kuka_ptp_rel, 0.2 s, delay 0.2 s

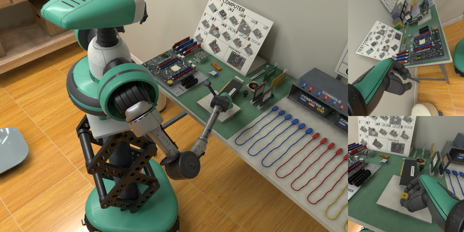R joints 24 41 -42 107 54 -49 34, 452 -49 890, -16 50 -85, 96 29 -1, 8, tips 15 32 124, 15 65 125, 6 45 63, -10 43 56, -22 42 51. L joints 51 115 -72 91 147 -60 -85, 294 572 1024, 1 0 -100, -73 68 0, 13, tips 15 -33 125, 24 -61 126, 7 -61 126, -10 -41 66, -21 -39 59. Torso joints 329. Base. Camera -123 -951 1964, 25 62 -74, 92 -38 -1

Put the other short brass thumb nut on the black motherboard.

R: PTP_REL {A1 -0.13, A2 0.06, A3 0.34, A4 -1.06, A5 3.46, A6 0.49, A7 -2.14}
R: GRIP(0.0)
L: PTP_REL {A1 -0.01, A2 0.02, A3 0.03, A4 0.06, A5 -0.03, A6 0.03, A7 0.05}
L: GRIP(13.7)
